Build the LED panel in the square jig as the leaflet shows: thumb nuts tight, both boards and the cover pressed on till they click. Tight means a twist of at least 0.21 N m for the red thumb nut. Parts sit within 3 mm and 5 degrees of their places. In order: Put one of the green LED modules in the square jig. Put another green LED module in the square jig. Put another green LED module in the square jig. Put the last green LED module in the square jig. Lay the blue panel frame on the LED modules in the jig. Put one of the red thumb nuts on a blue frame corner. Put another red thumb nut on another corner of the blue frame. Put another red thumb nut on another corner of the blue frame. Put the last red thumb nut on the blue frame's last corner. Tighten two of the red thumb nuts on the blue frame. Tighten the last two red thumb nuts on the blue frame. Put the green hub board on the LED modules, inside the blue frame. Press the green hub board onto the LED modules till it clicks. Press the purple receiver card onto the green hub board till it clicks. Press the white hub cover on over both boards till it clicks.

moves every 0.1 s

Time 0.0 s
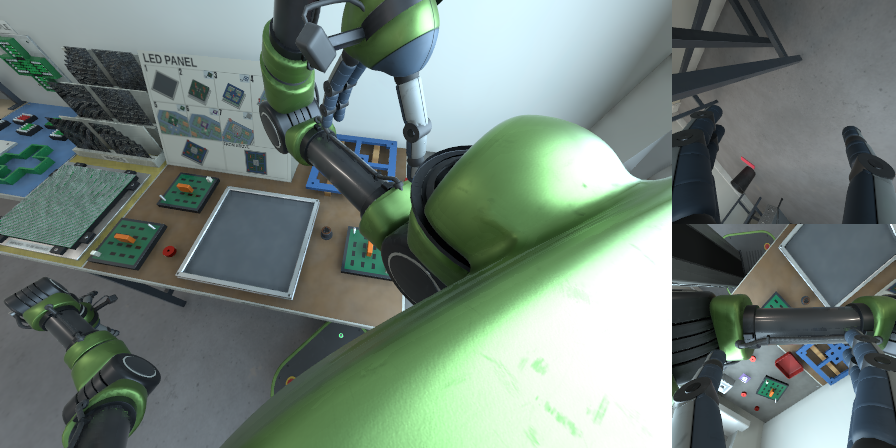C558 R511549310500600500435500576126t500425646i512574647m488574647e479571352 L310697283458588523555545430126t500575645i512426647m488426647e397634237 E459558

R501500499 L501499499
R501499499 L501498499
R501496499e500499500 L501496499e499495501
R501492499e500495500 L501492500e499491501
R501488499e500490500 L501487500e499486501
R502484499e500486500 L501483500e499482501
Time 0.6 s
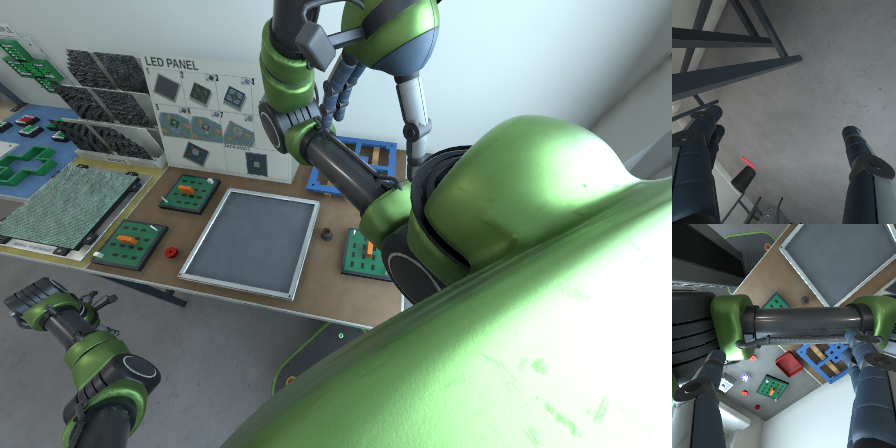C558 R511549310500600500435500576126t500425646i512574647m488574647e479571352 L310697283458588523555545430126t500575645i512426647m488426647e397635237 E459558

R502480500e500482500 L501479500e499478501
R501475500e500478500 L501475499e499474501
R501471500e500474500 L501471499e499471501
R501468499e500470500 L500467499e499470501
R501467499e500469500 L500466499e499471501
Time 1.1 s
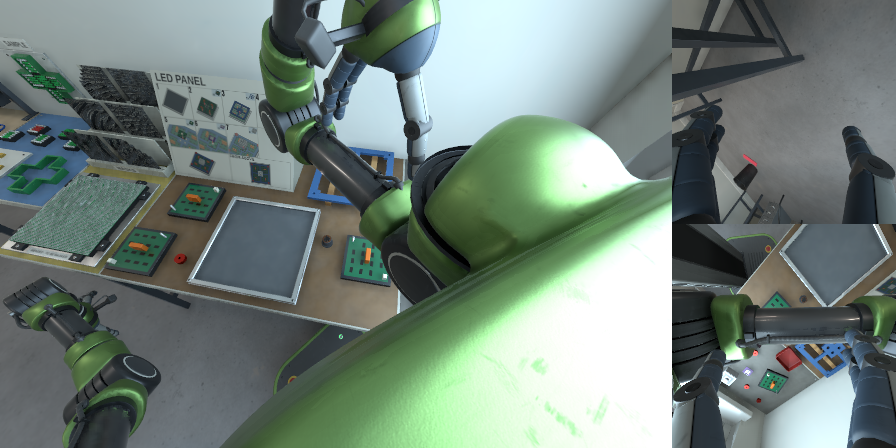C558 R511548310500600500435500576126t500425646i512574647m488574647e479571352 L310696283458588523555545430126t500575645i512426647m488426647e397636237 E459558

R501468499e500471500 L501467500e499472501
R501471499e500473500 L501470500e499472501
R501473499e500475500 L501471500e499472501
R502474499e500477500 L501473500e499472501
R502474499e500476500 L501473499e499472501
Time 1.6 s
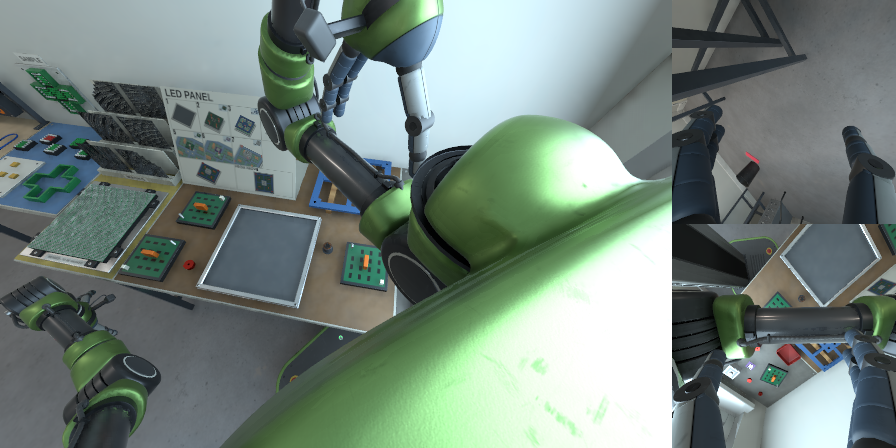C558 R511547310500600500435500576126t500425646i512574647m488574647e479570352 L310695283458588523555545430126t500575645i512426647m488426647e397636237 E459558

R502473499e500475500 L501472499e499471501
R501473500e500476500 L501472499e499470501
R501472500e500475500 L500471500e498470501
R501473500e500475500 L501472500e498471501
R501473499e500476500 L501473500e498471501
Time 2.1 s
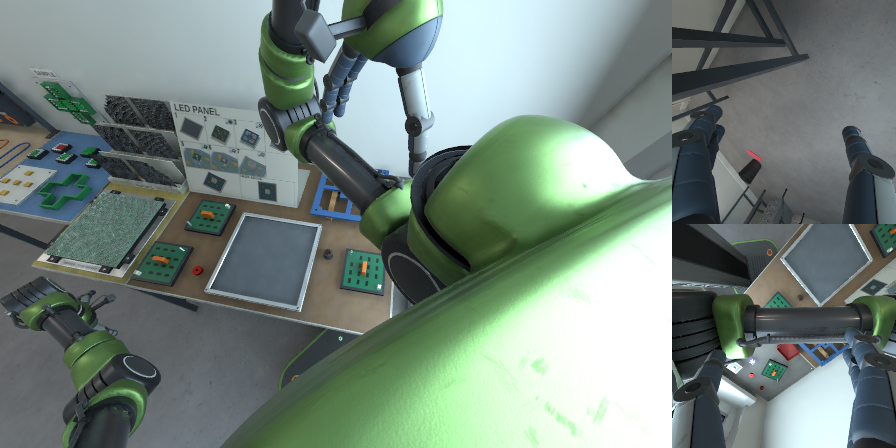C558 R511547310500600500435500576126t500425646i512574647m488574647e479570352 L310695283458588523555545430126t500575645i512426647m488426647e397636237 E459558

R501472499e500474500 L501471499e499471501
R501472499e500474500 L501472499e499471501
R502472499e500475500 L501472499e499471501
R502471499e500474500 L501471499e498471501
R502472499e500474500 L501471500e498471501
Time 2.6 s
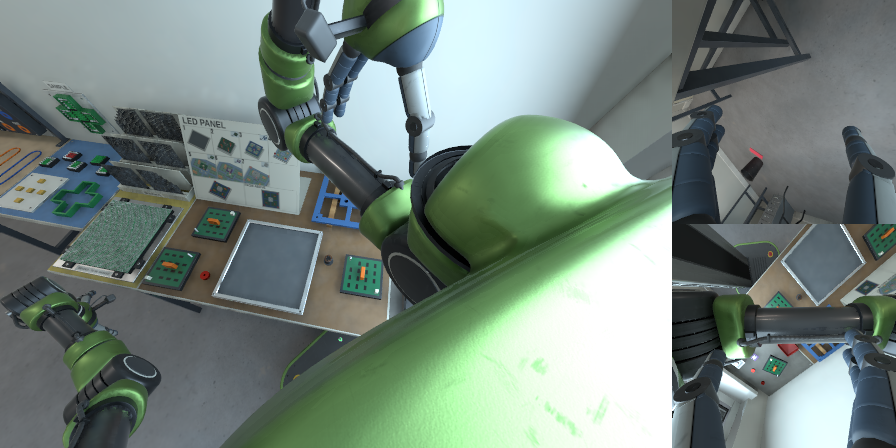C558 R511547310500600500435500576126t500425646i512574647m488574647e479570352 L310695283458588523555545430126t500575645i512426647m488426647e397636237 E459558

R501473499e500475500 L501471500e498471501
R501474499e500476499 L501472500e498471501
R501474499e500476499 L501473500e498471501
R501474499e500476500 L501473499e498471501
R501472499e500475500 L501472499e498471501
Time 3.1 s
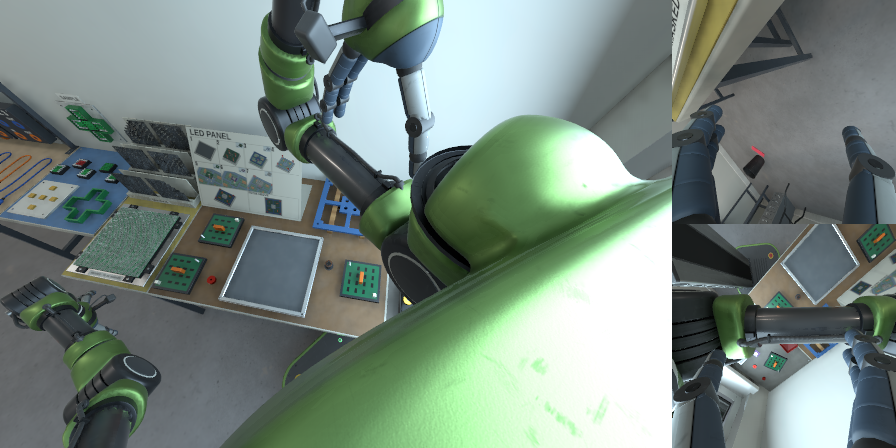C558 R511547310500600500435500576126t500425646i512574647m488574647e479570352 L310695283458588523555545430126t500575645i512426647m488426647e397636237 E459558

R501473500e500475500 L501472499e498471501
R502472500e500475500 L501471499e498471501
R502472499e500474500 L501471499e498471501
R502473499e500475500 L501472500e498471501
R501473499e500476500 L501473500e498471501
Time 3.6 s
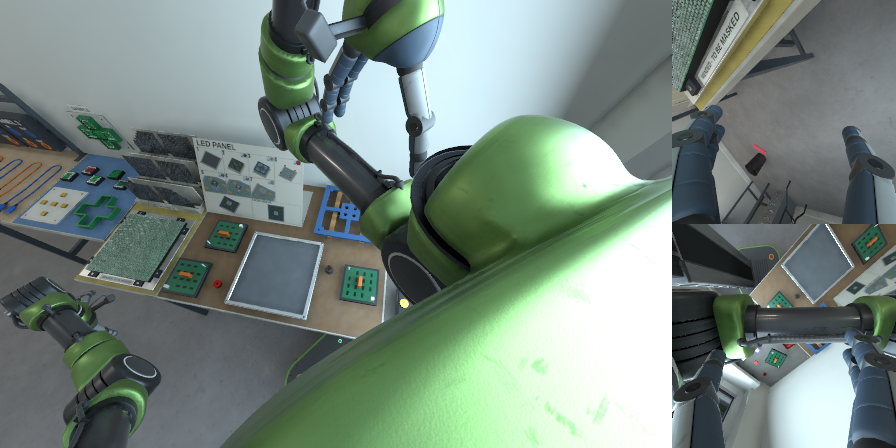C558 R511547310500600500435500576126t500425646i512574647m488574647e479570352 L310695283458588523555545430126t500575645i512426647m488426647e397636237 E459558

R501474499e500476500 L501473500e498471501
R501472499e500475500 L501471499e498471501
R501472499e500474500 L501471499e498471501
R502473499e500476500 L501472499e498471501
R502473499e500476500 L501473499e498471501
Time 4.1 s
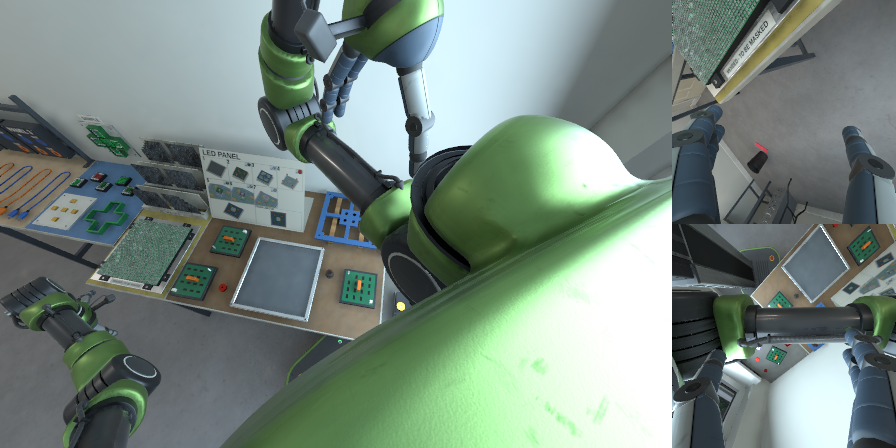C558 R511547310500600500435500576126t500425646i512574647m488574647e479570352 L310695283458588523555545430126t500575645i512426647m488426647e397636237 E459558

R502474499e500476500 L501473499e498471501
R501473499e500476500 L501472500e498471501
R501474499e500476500 L501472500e498471502
R501475499e500478500 L501474500e498471502
R502478499e500481500 L501477499e498471501
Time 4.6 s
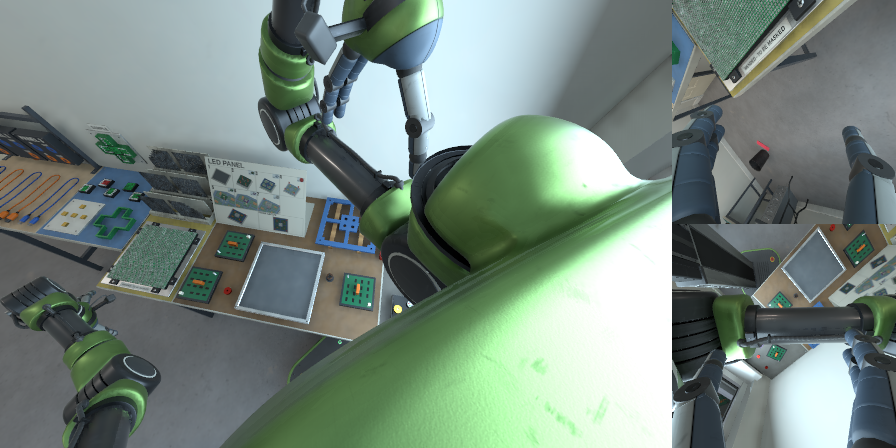C558 R511548310500600500435500576126t500425646i512574647m488574647e479570352 L310695283458588523555545430126t500575645i512426647m488426647e397636237 E459558

R502482499e500485499 L501482499e498474501
R502487500 L501486499e498481501
R501491500 L502491499e498488501
hold
R501497499
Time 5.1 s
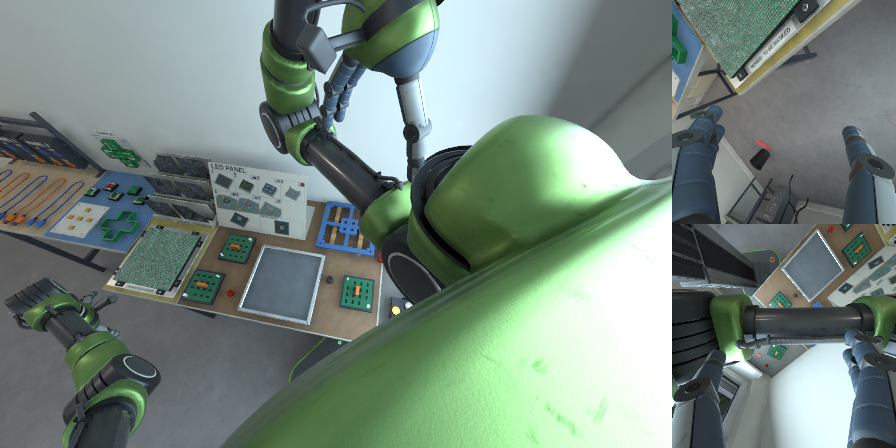C558 R511549310500600500435500576126t500425646i512574647m488574647e479571352 L310697283458588523555545430126t500575645i512426647m488426647e397635237 E459558

hold
hold
R506508504498503495500t500506500i500494500m500494500 L504498498502498503500t500493500i500507500m500507500
R511518510495507489500t500512500i500488500m500488500 L509498495505497506500t500488500i500512500m500512500
R520532517491512479500 L518499489508494510500t500488500i500512500m500512500
R529540519488515472500t500511499i500490499m500490499 L525499484511490513500t500489500i500511500m500511500
